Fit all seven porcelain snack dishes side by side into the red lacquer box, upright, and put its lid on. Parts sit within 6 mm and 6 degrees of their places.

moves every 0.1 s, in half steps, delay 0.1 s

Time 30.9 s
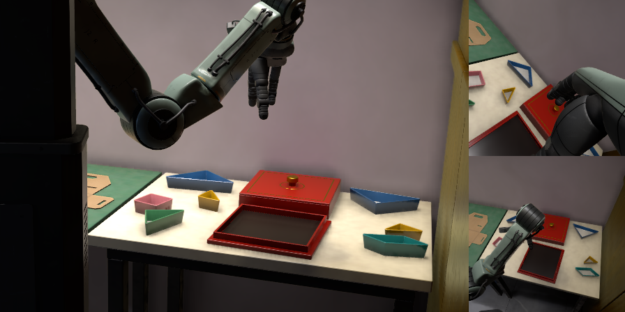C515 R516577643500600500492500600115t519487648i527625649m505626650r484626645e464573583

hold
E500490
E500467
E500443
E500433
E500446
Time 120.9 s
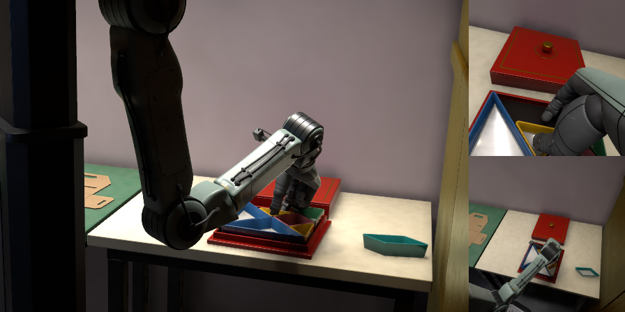C515 R531642659467594510552510585011t519534649i521575650m508553584r486550576e475619576

Rt500503500
Rm500500502r500500501
R500498500m500500502
R500492500
R500486500m500499501
R500480500m500499501
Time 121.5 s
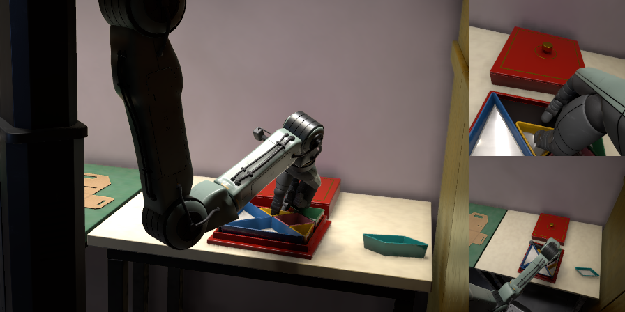C515 R531641659467594510552510585006t520538648i521574650m508553589r487548580e475619577

R502476499500498500500
R514474495498496494500
R529474488495492486500
R544478481491488479500
R554486476489486473500
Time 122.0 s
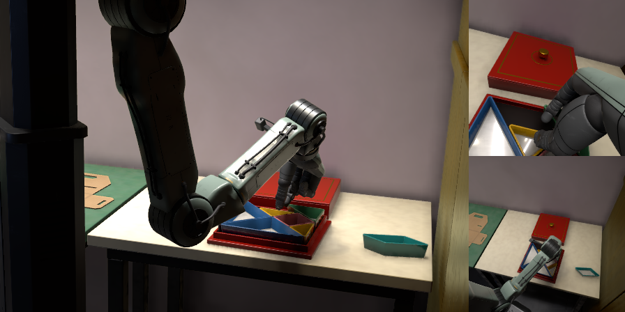C515 R535634658472596507550508586006t520538648i521574650m508553590r487548580e479618579

R560494473490486470500
R562500472491486469500
R562500472493486468500
R562500472493486468500
R561500471493486468500
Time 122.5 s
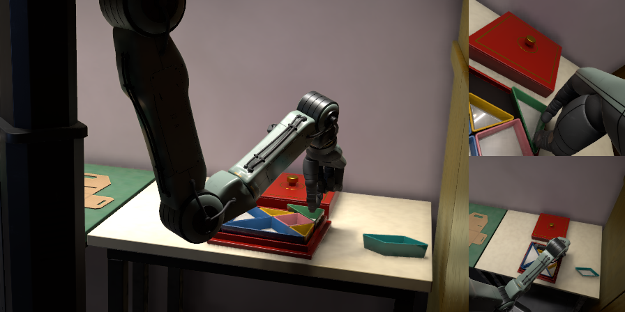C515 R552633650500600496540503592006t520538648i521574650m508553590r487548580e483617580

R562502469493486468500
R562502469494486466500
R562502469496488465500
R562502469497488467500
R562504469497488467500
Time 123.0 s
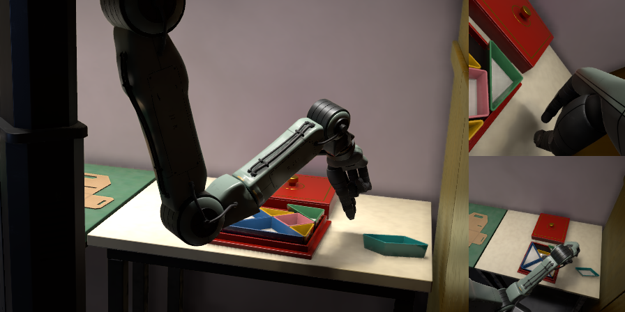C515 R572633641531595493527498596006t520538648i521574650m508553590r487548580e483617578

R562506469499488466500
R560510469500490467500
R549516475499492473500
R534520481500494480500
R517514489501498489500
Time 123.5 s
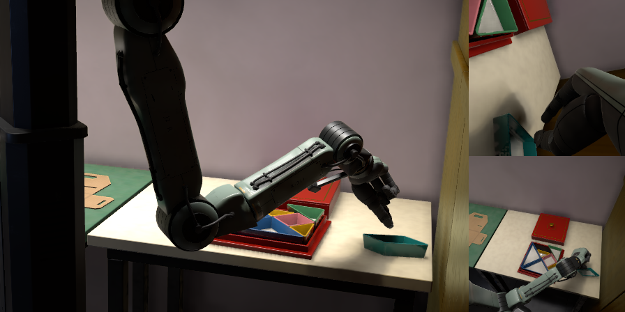C515 R589635633558581496516494599006t520538648i521574650m508553590r487548580e481618574

hold
hold
hold
hold
hold
R500518500500498500500t500503500i500497500
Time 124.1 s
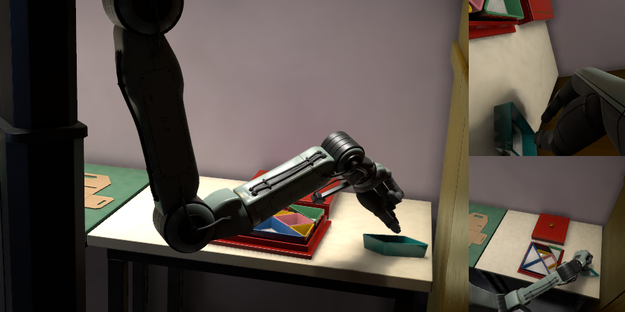C515 R592636632562578497514492599006t520538648i521574650m508553590r487548580e480618573

R500534500t500504500i501496500
R500532500t500504500i501495500
R500524500t500504500i501495500
R500512500t500504500i500496500
Rt500504500i500496500
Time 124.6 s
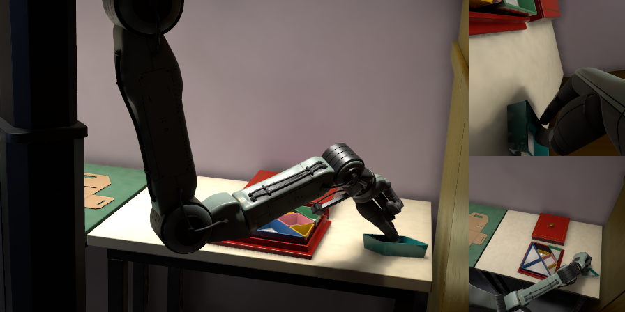C515 R592643632562578498514492599000t520543649i522569650m508553590r487548580e478619572

Rt499504500i500495500
Rt500504500
Rt500502499i500498499
Rt501507497i501493497m500500498r500500498
Rt501511495i502489495m500499496r500500496
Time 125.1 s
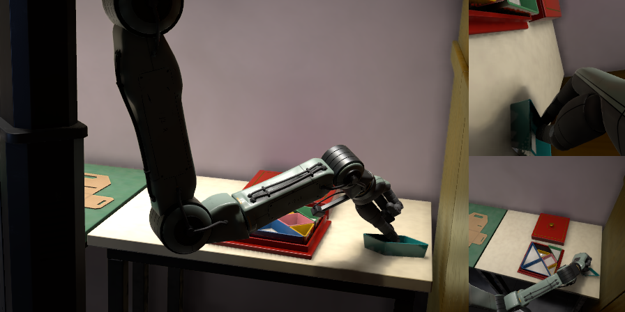C515 R592643632562578498514492599000t519546649i522565651m508553590r487548580e478619572

Rt501512496i502488495
Rm500500496r500500496
R500500500m500500496r500500497
R500498500m500500496r500500497
R500488500m500500496r500500497
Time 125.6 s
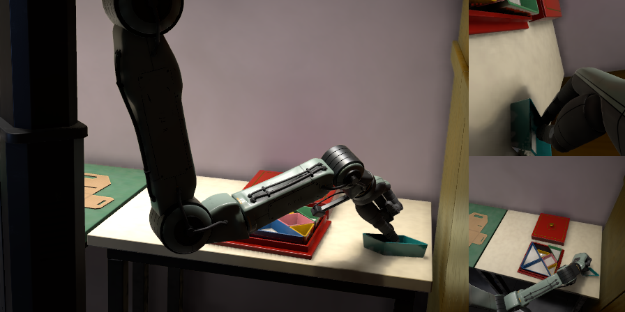C515 R592643632562578498514492599000t520547648i522564650m508552584r487549574e478619572

R500474500
R500462500t502511496m500500496r500501497
R497454502
R483452513500502500500m500501497r500501497
R464454525500504500500
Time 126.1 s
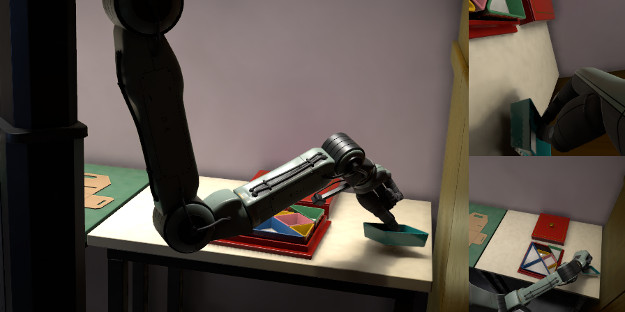C515 R591636632562578498514492599000t520547648i522564650m508552578r487549570e480618573

R441464538498506501500m500501498r500501498
R426478548498508501500
R419492552500510500500m500501499r499502499
R418498554500510500500
R419500552500508500500
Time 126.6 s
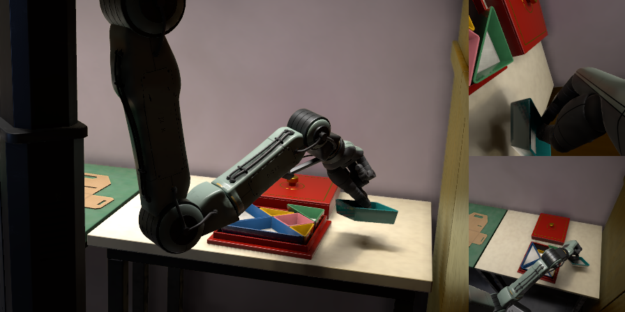C515 R575628643562578493520493598000t520547648i522564650m508554576r487551568e473619573

R419500552500508500500
R419500552501508502500
R418500554501508502500
R419500552500508500500
R419500552500508500500
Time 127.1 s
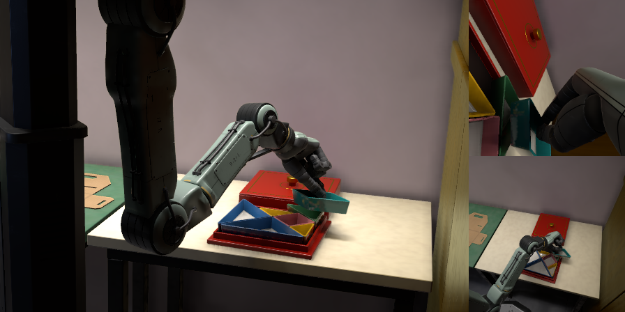C515 R552628657561578488529492595000t520547648i522564650m508554576r486552567e466620572

R419502552500508503500
R422502553500508503500
R436508542500506500500
R456514529500504500500
R478512514
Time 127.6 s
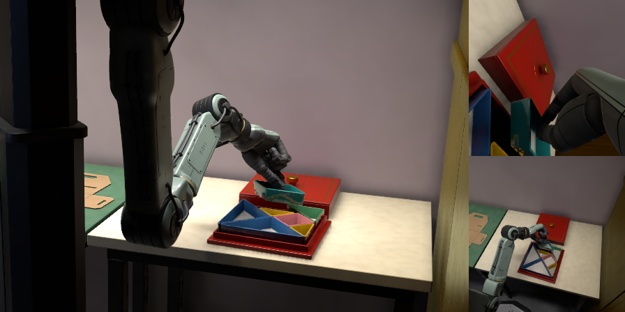C515 R530628671560578483536492593000t520547648i522564650m508554576r486552567e465620577

R494504505
hold
hold
R502514499498500501500
R502530499496500501500
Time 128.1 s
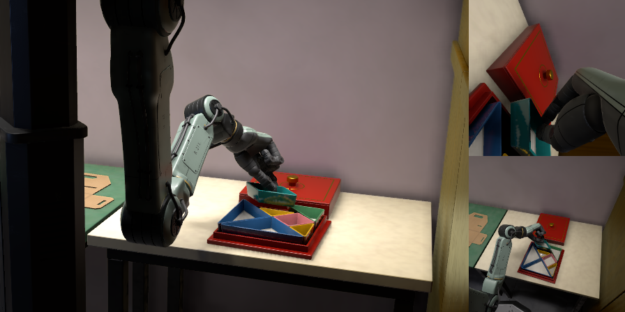C515 R527630673559579483537493593000t520547648i522564650m508554576r486552567e464620578

R502534499496500501500
R500530500
R499526498
R499520498
R500514500
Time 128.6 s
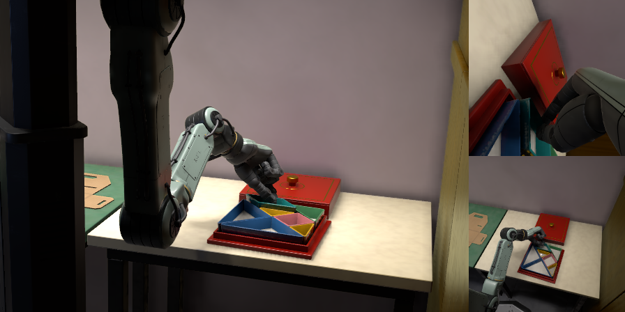C515 R528638673559578481537495593000t520547648i522564650m508554576r486552567e464620576

R501508502
hold
hold
hold
Rt501506498i501494498
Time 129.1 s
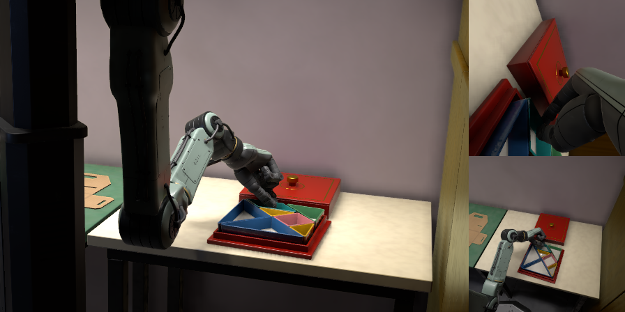C515 R528640673559578481537495593000t520547648i522564650m508554576r486552567e464620576

R500498500t499500500i500499500
Rt500499500i500501500
R500500500
Rt500499500i500501500
R500498500i500501500
Rt500495500i499505500m500500501r500500501
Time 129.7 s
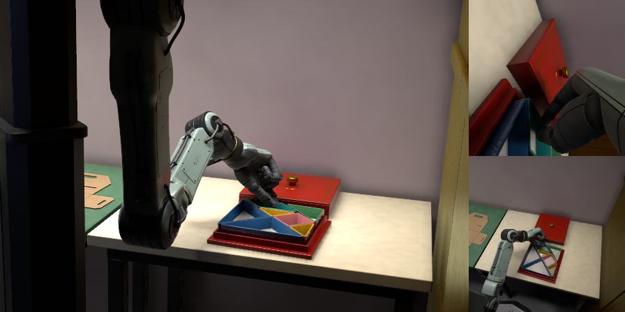C515 R528640673559578481537495593000t520545648i522566650m508554576r486552567e464620576

R500496500t500491500i498510500m500501504r500498505
R500492500t500488500i498513500m500500506r500499506
R500484500t500487500i498513500m500498509r500499506
R500476500t500489500i499511500m500499506r501499506
R500470500500498500500r501499505
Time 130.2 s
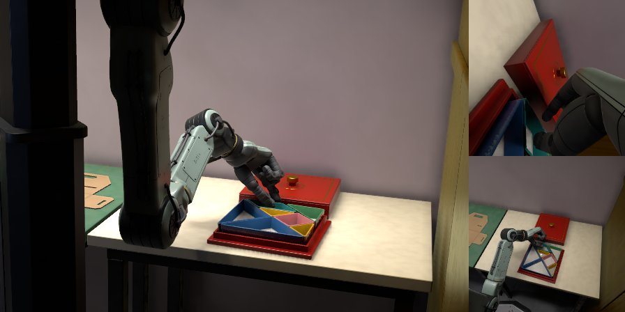C515 R528638673559578481537495593014t519533648i520579650m508554582r486551573e464620576

R502470506499492498500m499500503r500498505
R507472515499484498500m499500503r500499503
R508478524500474497500
R510486530499466496500m500500502
R513492530499462496500
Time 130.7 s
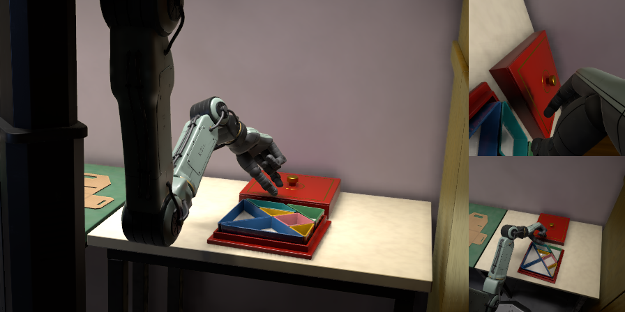C515 R529630676562578488525495597024t519527648i520586650m508553588r487548579e465619578

R514494532501462494500
R512496531501462494500
R512496531502462496500m500500501
R514496532502462496500
R516498531502462496500
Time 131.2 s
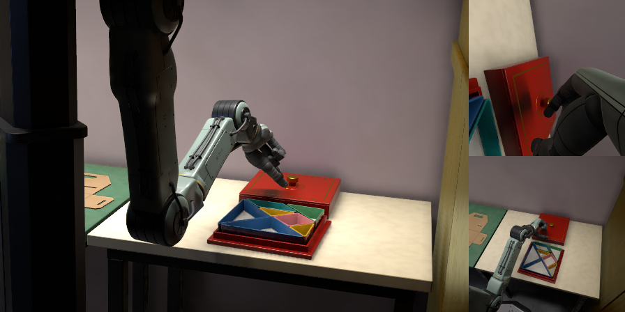C515 R533629686566574511488495599024t519526648i520586650m508553589r487548580e468619579

R516498531502462496500
R514496532502462496500
R514496532502462496500
R516496531503462498500
R516496531503462498500
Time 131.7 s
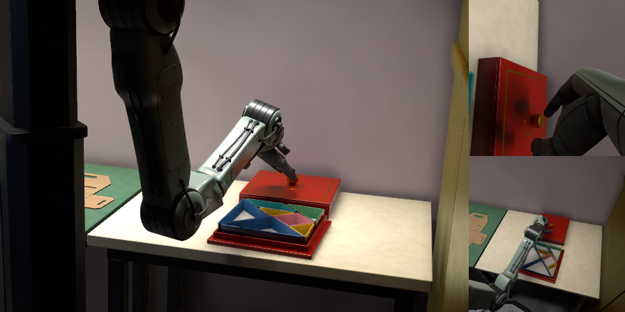C515 R536628696561571536453495588024t519526648i520586650m508553590r487548580e474618585

R516496531505462496500
R517496532505462496500
R516496531503462498500
R514498525502470499500
R511498517502480499500
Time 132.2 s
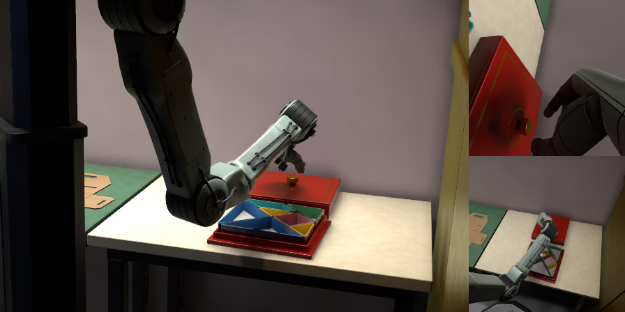C515 R540626706545567558424494565024t519526648i520586650m508553590r487548580e486613594

R505498509502488499500
hold
hold
hold
hold
R498526501498502501500t500502500i500497500
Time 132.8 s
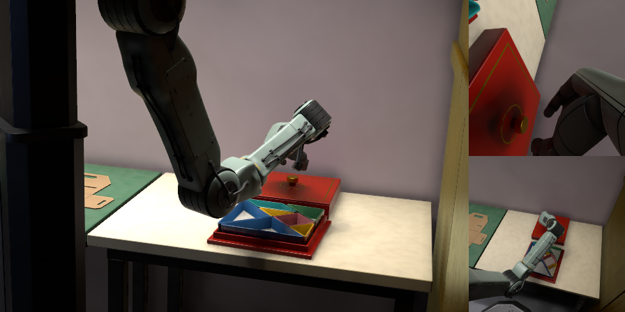C515 R542626709539567563418494557024t519526648i520586650m508553590r487548580e490610597

R498550501
R500548500t501506500i501493499m500500497r500500498
R502534499t500501501i500499500m500499500r500500501
R499518498t500501500i500497500m500499500r500500501
Ri499502500m500500502r500500501
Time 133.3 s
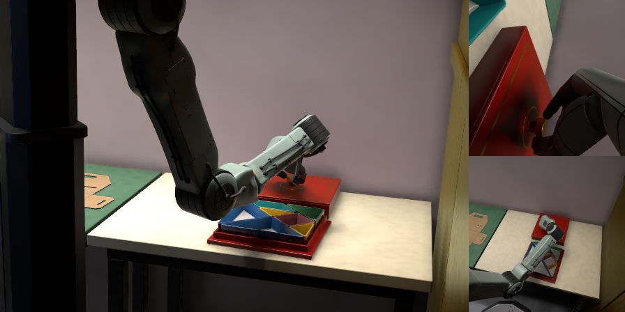C515 R542636709540567563418494558017t520530648i521581650m508552588r487548579e489611596

hold
hold
R503500500t500501500i500499500
R503498500t500504500i500497500
hold
Ri500497500
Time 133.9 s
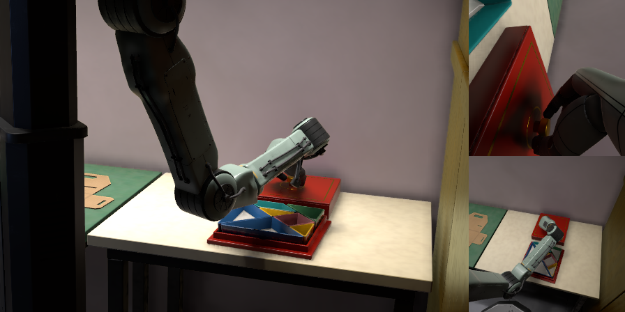C515 R542636709540567563418494558017t520531648i520582650m508552590r487548580e489611596

Rt499498500i500497500
Ri500497500
Ri500496500
Rt500499500i500496500
Rt501506499i501496499
Rt502520495i503483494m500500497r500500497
Rt503533489i505471488m500499496r500500496
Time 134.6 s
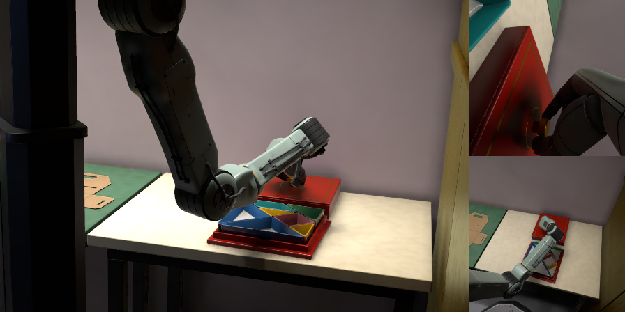C515 R542636709540567563418494558015t519530648i521576650m508552590r487548580e489611596

Rt504536487i506467486
Ri506467486m500500496r500500496
Rm500500496
Rm500500496r500500497
Rm500500496r500501497
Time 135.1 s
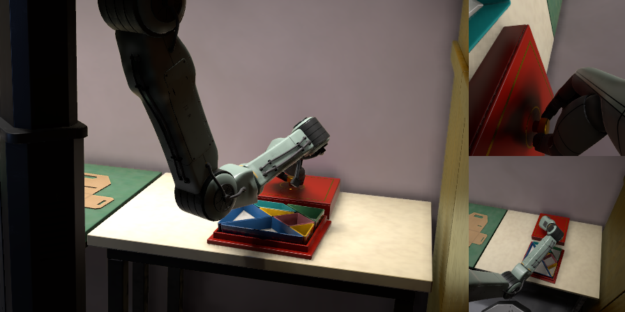C515 R542636709540567563419494558011t520534648i522575649m508552584r487549574e489611596

hold
R500498500i505467485m500500496r500501497
R500492500
R500484500t504535487m500501497r500501497
R500476500
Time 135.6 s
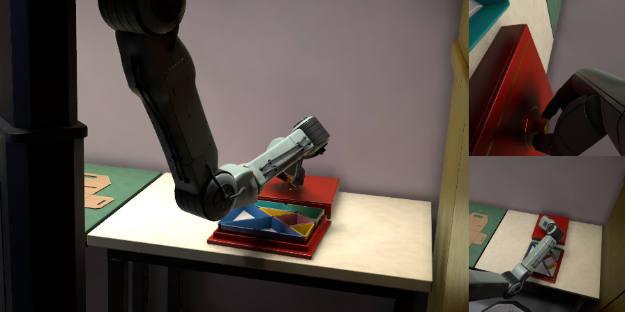C515 R542636709540567562419494558011t520533648i522575649m508552578r487550570e489611596

R500466500
R500456497m500501499r500501499
R500446480
R498444458500502500500
R496456432
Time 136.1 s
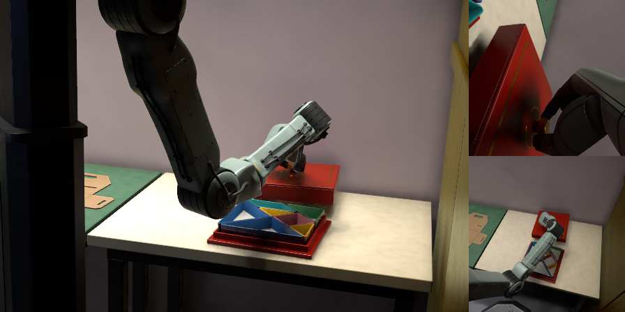C515 R542625707540567563419495558012t520533648i522575649m508554576r487551568e490611597

R491472413500502500500
R485488405500504500500
R479498405500504500500
R473502407
R471502406498502501500
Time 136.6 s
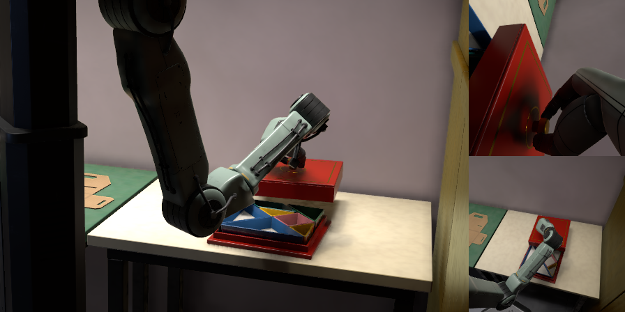C515 R539618684542567562420495560012t519533648i522575649m508554576r487551567e482616583

R469502408
R467500409500502500500
R466500407
R466502410498502501500
R472510428t506535487i505468486
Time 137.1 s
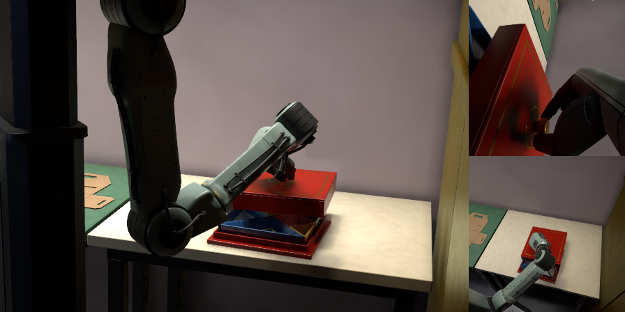C515 R530618658543567561421494562012t519533648i522575649m508554576r487551567e467620569

R479514450498502501500
R489510473
hold
hold
hold
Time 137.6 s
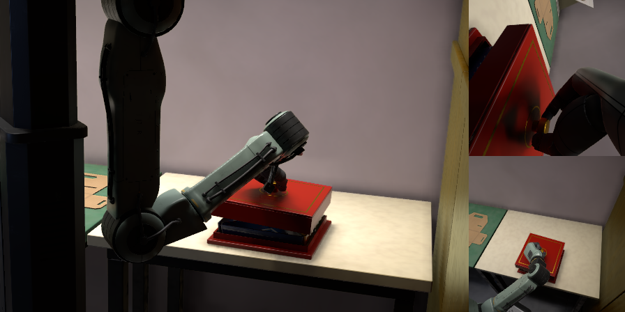C515 R525621646543567560422494563012t521533648i521575649m508554576r487551567e458620564

R497504500498500494500
R497508500497500490500
R499516498
R502524499500500497500t503536486
R500528500
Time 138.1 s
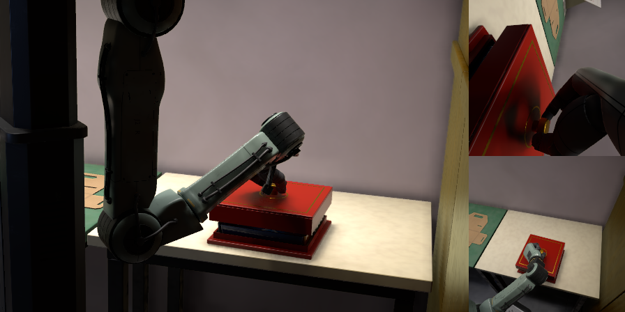C515 R525623646546566559422499563012t521533648i521575649m508554576r487551567e456620563

R500530500
R499528498
R499524498
R500520500
R500516500
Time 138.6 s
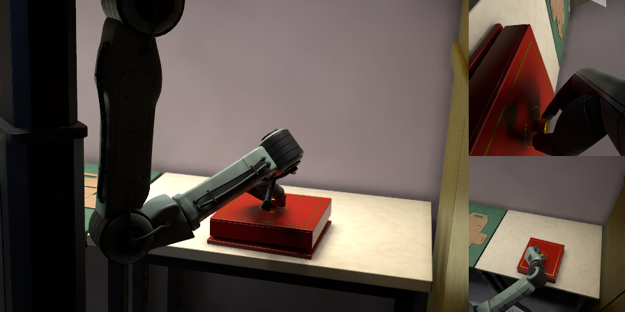C515 R525631646547566559422499563012t520533648i521575649m508554576r487551567e452620561

R499510498
R499506498
hold
R500504500
hold
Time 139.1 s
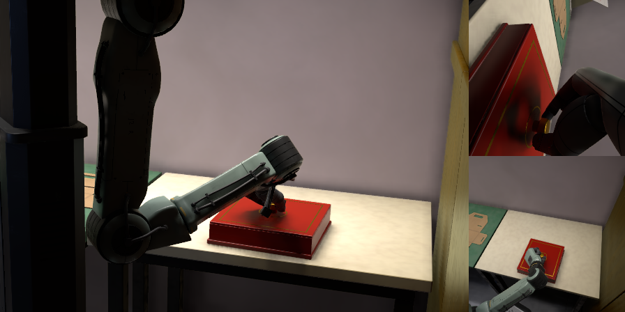C515 R525633646547565560422499563012t520533648i521575649m508554576r487551567e451620561

hold
Rt502519495i503483495
Rt501500500i500499500
Rt500499500i500501500
hold
Rt500500499i500500499
Rt501500500i500501500
R500498500t501496500i500504500m500500501r500500501
R500496500t501492500i499510500m500501504r500498506
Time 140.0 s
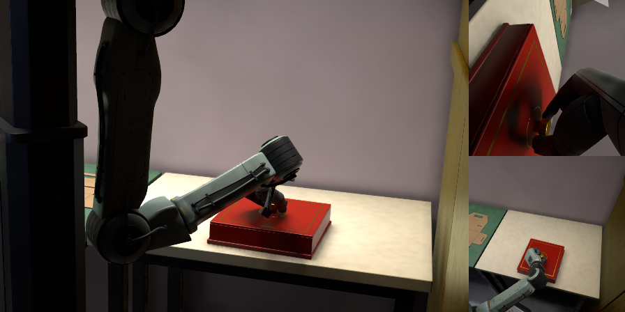C515 R525634646547566559422499563016t520531648i521577649m508554576r487551567e451620561

R500486500t500490500i499513500m500500507r500499506
R499474498t499493500i499509500m500500507r500499506
R493458491t499497500m500500507r500499506
R485442481m500499506r500499505
R476432468m500499505r500499504
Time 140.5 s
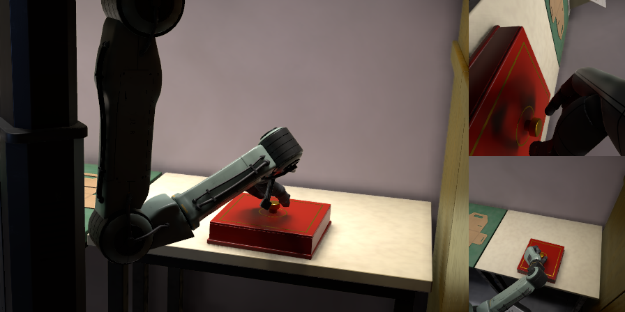C515 R524628645547566559422499563032t520521648i520590649m508554584r487550575e452620561

R468432459
R473450465
R481472479r500500501
R493488491
hold
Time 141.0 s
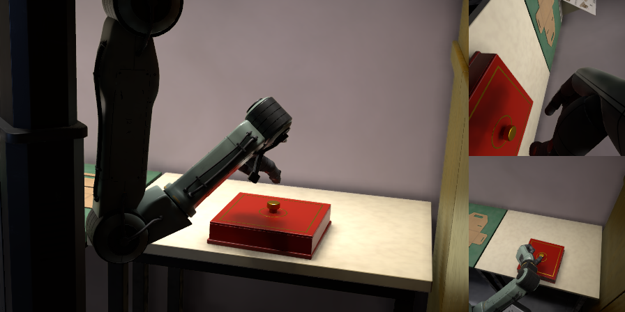C515 R518613637547565559422499563032t520521648i520590649m508553589r487549579e451620561

hold
hold
hold
hold
hold
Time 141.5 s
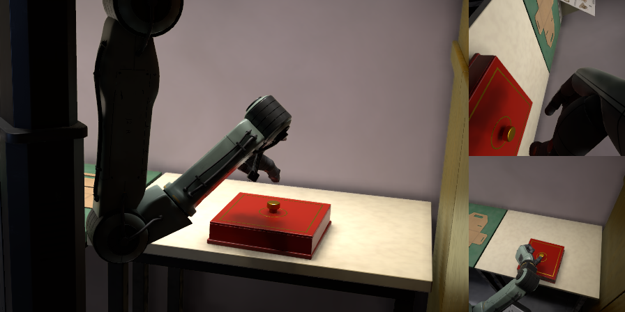C515 R518612636547566559422499563032t520521648i520590649m508553589r487549580e451620561

hold
hold
hold
hold
hold
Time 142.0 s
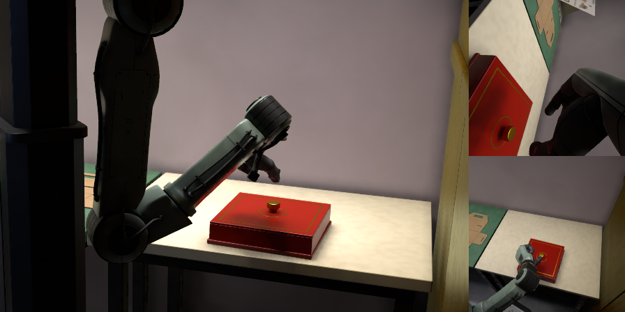C515 R518612637547566559422499563032t520521648i520590649m508553589r487549580e451620561

done
